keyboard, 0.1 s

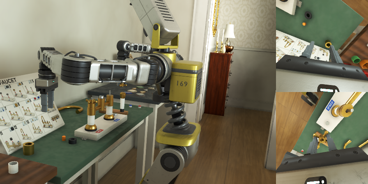R -72 293 1617, 0 100 0, -88 0 -48, 30. L -345 321 1144, 0 100 0, -9 0 -100, 51. Base. Camera 502, 1 20 98, 100 -6 0

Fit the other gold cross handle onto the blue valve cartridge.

R> a13 r5 s22 e1 x10
